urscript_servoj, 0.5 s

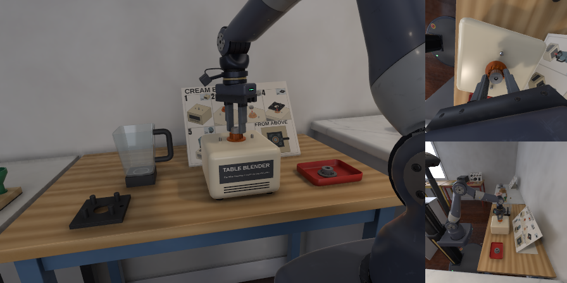R joints -14 33 79 0 69 -105, 518 117 170, 0 0 -100, 87 48 0, 35. Torso joints 516. Camera -112 303 335, 94 -17 -29, -20 -98 -5
servoj([-0.2492, 0.5679, 1.3749, -0.0012, 1.2010, -1.8269])
rq_move(174)
set_torso([0.516])

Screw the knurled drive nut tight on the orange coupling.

servoj([-0.2465, 0.5659, 1.3758, 0.0045, 1.2017, -2.0691])
rq_move(255)
